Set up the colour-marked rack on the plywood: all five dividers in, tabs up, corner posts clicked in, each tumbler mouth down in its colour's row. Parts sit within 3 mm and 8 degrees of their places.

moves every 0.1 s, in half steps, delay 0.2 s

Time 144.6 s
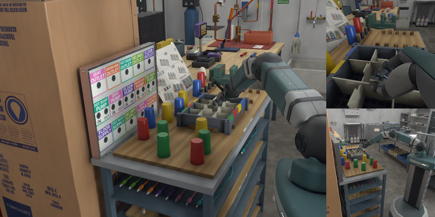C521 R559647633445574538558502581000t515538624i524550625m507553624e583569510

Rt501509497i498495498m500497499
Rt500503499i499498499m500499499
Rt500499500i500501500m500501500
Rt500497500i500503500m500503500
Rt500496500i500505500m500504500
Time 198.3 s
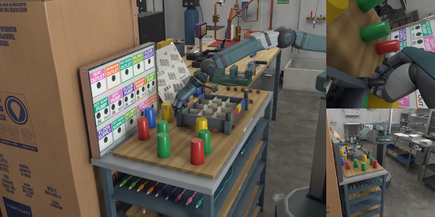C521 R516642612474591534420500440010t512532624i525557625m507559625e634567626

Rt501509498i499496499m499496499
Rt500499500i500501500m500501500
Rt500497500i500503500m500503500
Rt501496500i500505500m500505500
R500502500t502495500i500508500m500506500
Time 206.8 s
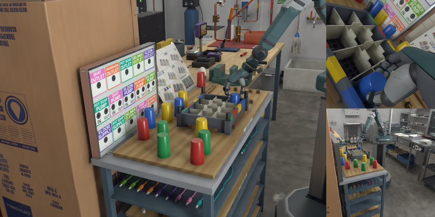C521 R586641648500600500401500511039t515519624i524573625m506574625e670519643

Rt500498500i500502500m500502500
Rt500496500i500504500m500505500
Rt500495500i500507500m500507500
Ri500505500m500505500
Rt500498500m500502500
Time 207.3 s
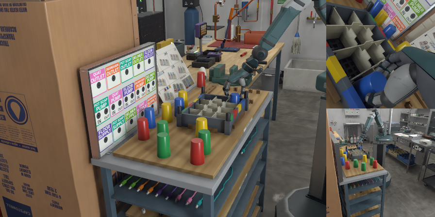C521 R587641648500600500401500511048t515515624i524578625m506578625e670520643

hold
R497486501
R495460503
R478446508t500498500i500502500m500502500
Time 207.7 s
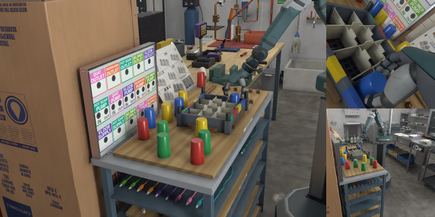C521 R587641648500600500401500511053t515513624i524580625m506580625e670520643

R447448518500502500500
R419464528500504500500i500502500m500502500
R406482534500504500500
R404492535500504500500
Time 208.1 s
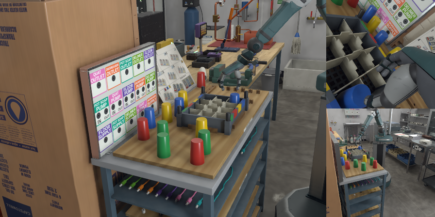C521 R576630651500600500401500513056t515511624i524582625m506582625e671519643

R404496535500504500500
R404500535
R404502535501504503500
R404500535
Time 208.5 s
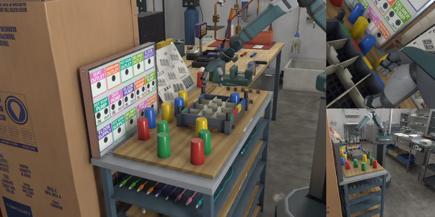C521 R555629659501600500401501515056t515511624i524583625m506583625e658529647

R406500536499504502500
R406506534
R404516533501502503500
R421526528501502503500
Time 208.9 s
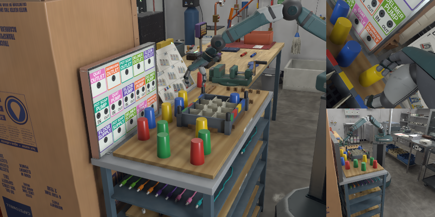C521 R535629667501600500402501518056t515511624i524583625m506583625e645545650

R449536519
R473532510
hold
hold
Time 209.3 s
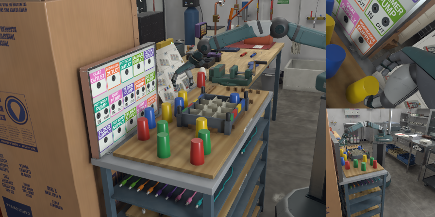C521 R522635671501600500402500519056t515511624i524583625m506583625e636563653

hold
hold
R499514502
R499526502
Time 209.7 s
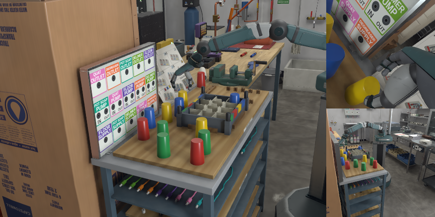C521 R522636671500600500402500519056t515511624i524583625m506583625e636564653

R500530500
R500526500
R500516500
R500506500
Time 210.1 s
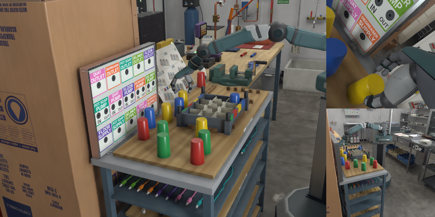C521 R522641671500600500402500519056t515511624i524583625m506583625e635566653

hold
Rt500506500i500495500m500495500
hold
Ri500495500m500495500
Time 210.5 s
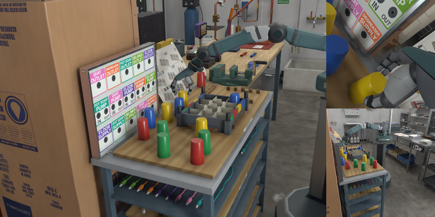C521 R522642671500600500402500519054t515512624i524582625m506582625e635567653

Rt500504500i500495500m500495500
Rt500504500i500495500m500495500
Rt500504500i500495500m500495500
Rt500499500i500499500m500499500
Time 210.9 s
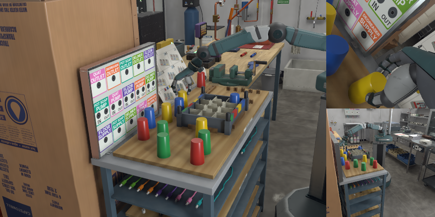C521 R522642671500600500402500519043t515517624i524575625m506576625e635567653

Rt500504499i500499499m500499499
Rt500509499i499497500m500497499
Rt501512498i499496499m500496499
R500494500t501510499
R500472500t501510499i500494499m500494499
R503446499
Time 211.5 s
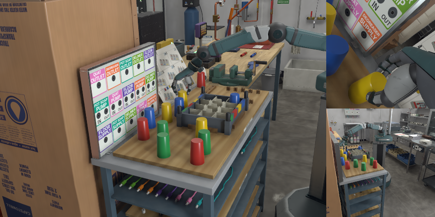C521 R522642671500600500402500519040t515519624i524574625m506574625e635566653

R513422492
R524410485t501511498
R541412472500498500500
R555426462500496500500
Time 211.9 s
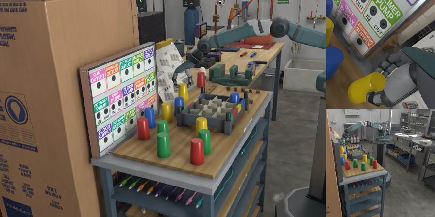C521 R524627670499600500402499519040t515519625i524573625m506574625e639556652

R569444452501494498500
R577462446501494498500
R582476443501494498500
R583486441499492497500
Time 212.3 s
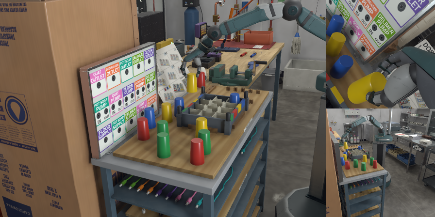C521 R539614660499600500401499515040t515519624i524573625m506574625e652536647

R584494440501492498500
R584500440501490498500
R586502440501490498500
R584506440499490497500
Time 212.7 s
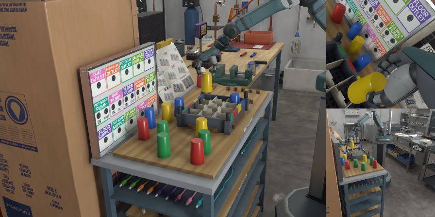C521 R557613648499600500400499508040t515519624i524573625m506574625e666523642

R581516441499490497500
R575528445498490499500
R553538461500492500500
R529540476
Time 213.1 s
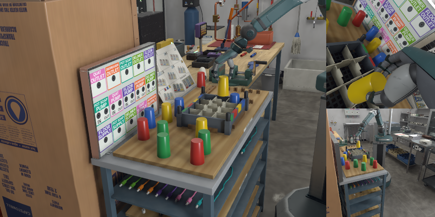C521 R574616636499600500400499501040t515519624i524573625m506574625e677515638

R510528489
R502510494499500497500
hold
hold
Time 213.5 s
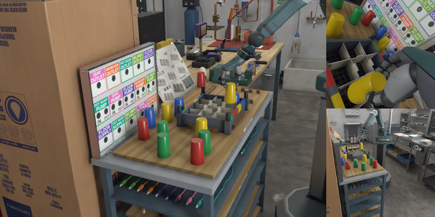C521 R578622632500600500400500499040t515519624i524573625m506574625e677516637

R499526502
R501554503
R502572501
R500574500
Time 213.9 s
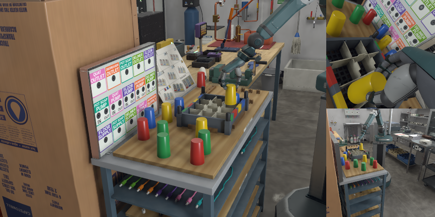C521 R578626632500600500400500499040t515519624i524573625m506574625e676516637

R500558500
R500540500
R501520498
hold
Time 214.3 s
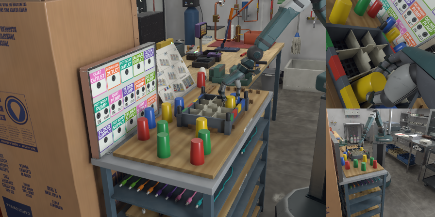C521 R578640632500600500400500499040t515519624i524573625m506574625e666522637

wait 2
Rt500505499i499497499m500497499
Rt500501500i500500501m500499500
Rt500498500i500502500m500502500
Rt500496500i500504500m500505500
Rt500495500i500506500m500507500
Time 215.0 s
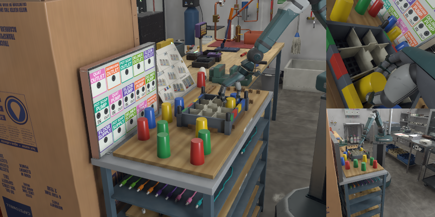C521 R578641632500600500400500499041t515517624i524574626m506574625e666522637

Ri500505500m500505500
Rt500499500m500502500
hold
R498486499
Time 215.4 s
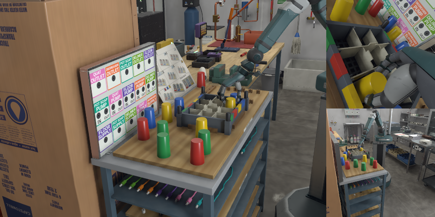C521 R578641632500600500400500499052t515513624i524580626m506580625e666522637

R497462497
R486450480500496500500t500498500i499502500m500502500
R467454453500490500500
R449468432500486500500t500498500i500502500m500502500
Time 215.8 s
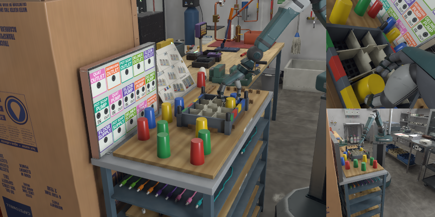C521 R578636632500600500400500499052t515513624i524580625m506581625e669520637

R440484423500486500500
R439494418499486502500
R441498417499486502500
R441500417499488502500
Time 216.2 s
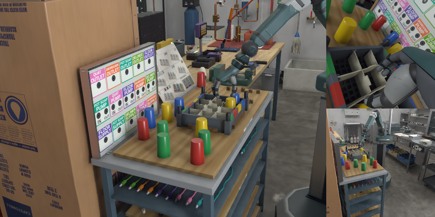C521 R568630620500600500400500490056t515511624i524582625m506583625e665523633

R441500419499488502500
R441500419500488500500
R441500419500490500500
R441504417499490502500
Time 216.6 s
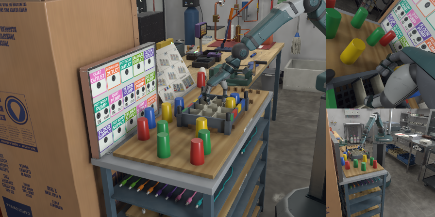C521 R553630600500600500402500479056t515511624i524583625m506583625e654534624

R443510419499490502500
R453518433499492502500
R467528453
R482526473499498502500
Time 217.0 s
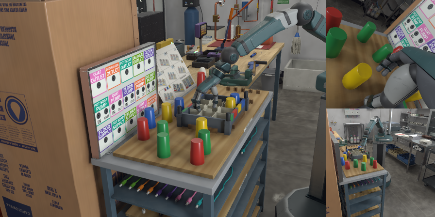C521 R542631585500600500404501473056t515511624i524583625m506583625e647544619

hold
R501502498
R502500501
hold
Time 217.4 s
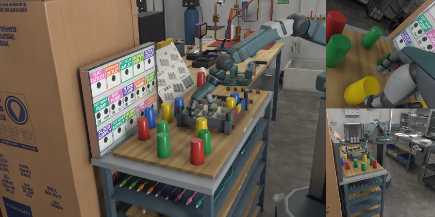C521 R537636579500600500405500470056t515511624i524583625m506583625e643553615

R500506500
R500518500
R500528500
R500532500
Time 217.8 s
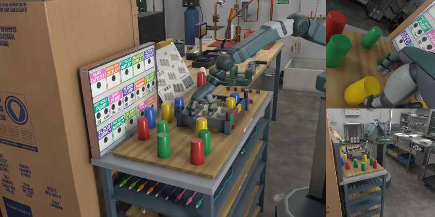C521 R537636579500600500405500470056t515511624i524583625m506583625e642553615

R500524500
hold
hold
R502500501t500506500i500495500m500495500
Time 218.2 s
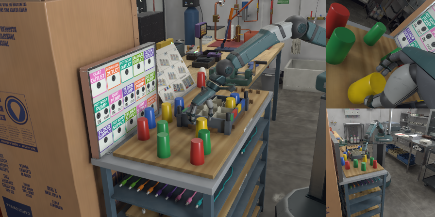C521 R537642579500600500405500470056t515511624i524583625m506583625e641555615

hold
Ri500495500m500495500
Rt500504500i500495500m500495500
Rt500504500i500495500m500495500
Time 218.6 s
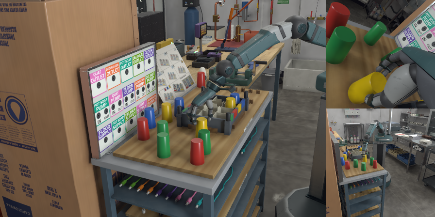C521 R537642579500600500405500470049t515515624i524579625m506579625e642555615

Rt500504500i500495500m500495500
Rt500499500i500495500m500499500
Rt500503499i500499499m500499499
Rt501508499i499498499m500497499
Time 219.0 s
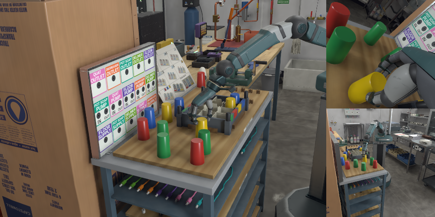C521 R537642579500600500405500470041t515518625i524573626m506574626e642555615

Rt501513498i499497499m500495499
R500494500t501511499i499496500
R499470502i500494500m500494499
R501442504
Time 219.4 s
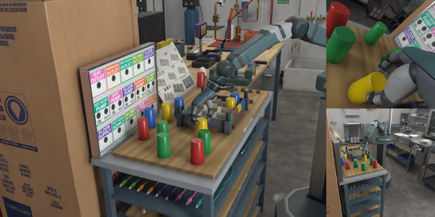C521 R537642579500600500405500470039t515519624i524573625m506574625e642555615

R508418520500502500500t500510498
R518412540500506500500i499495499
R526422561500508500500
R532440580500512500500
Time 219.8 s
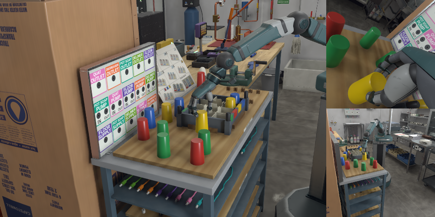C521 R538631580500600500404500471039t515519625i524573626m507573626e644549616

R536460592500514500500
R538476599501514498500
R540488602501514498500
R540496602501516498500
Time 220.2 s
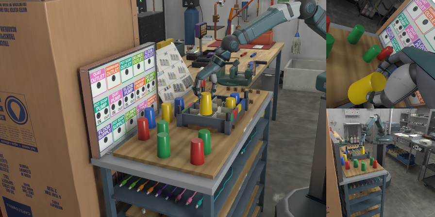C521 R546617599499600500402499480039t515519624i524573626m507573626e656532626

R541498604500516500500
R541500604500516500500
R541504604501518498500
R536512599501518498500
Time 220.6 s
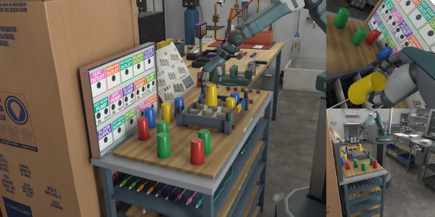C521 R555616620499600500400499492039t515519624i524573626m507573626e664524634

R527522577501512498500
R518530553502508501500
R509522528500504500500
hold
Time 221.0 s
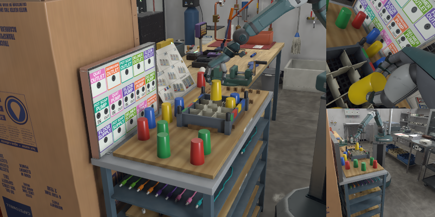C521 R562620638499600500400499503039t515519624i524573626m507573626e667522639

hold
hold
R499526502
R497554501501500498500
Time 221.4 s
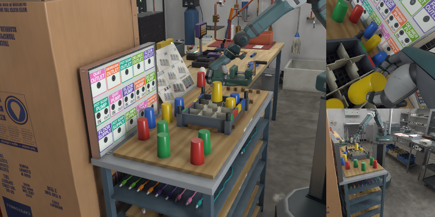C521 R563622640499600500400499504039t515519624i524573626m507573626e666522640

R498570499
R500572500
R502560501
R502540501
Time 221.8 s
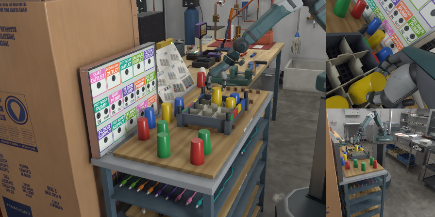C521 R563633641501600500400501504039t515519624i524573626m507573626e660527640

R501518498
R501504498
hold
hold
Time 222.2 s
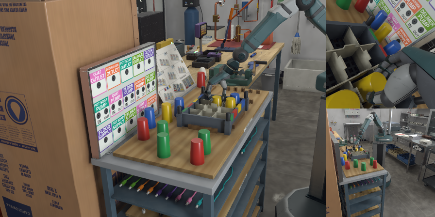C521 R563640641500600500400500504039t515519624i524573626m507573625e657529640

Rt501508499i500497499m500496499
Rt500503500i500499500m500499500
Rt500499500i500501500m500501500
Rt500497500i500503500m500503500
Rt500495500i500505500m500505500
Rt500494500i500507500m500506500
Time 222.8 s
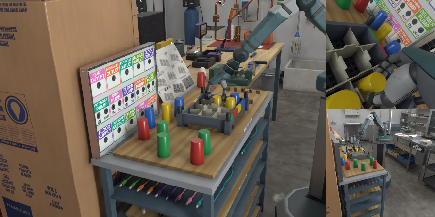C521 R563641641500600500400500504043t515517624i524574626m507575626e657529640

Rt500497500i500505500
hold
R499496502t500501500
R501472504
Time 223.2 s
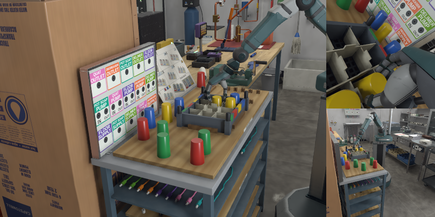C521 R563641641500600500400500504053t515512624i524581626m507581626e657529640

R499448515499502502500t500498500i500502500m500502500
R497446546499508502500
R495456578500514500500
R494476599500518500500
